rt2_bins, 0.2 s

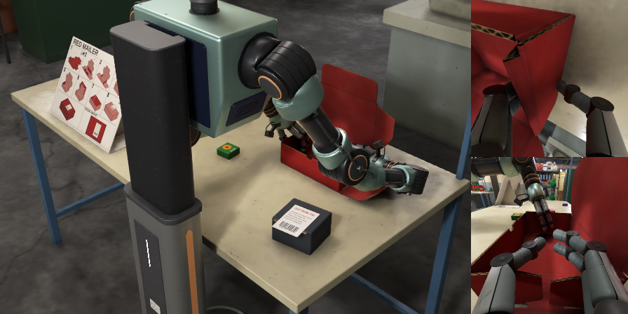R 505 -83 84, -1 100 -7, 99 1 10, 10, tips 0 -14 145, 12 13 146, -12 13 146. L 500 105 33, 38 -40 -83, -1 90 -44, 23, tips 0 18 144, 12 -22 146, -12 -22 146. Base. Camera -774 -1050 1048, 56 64 -52, 75 -66 -3

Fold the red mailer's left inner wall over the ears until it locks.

0 128 128 128 128 128 128 234 128 128 128 128 128 128 128 128 128 128 129 128 128 128 128 245 128 126 127 128 130 127 128 130 127 128 128 128
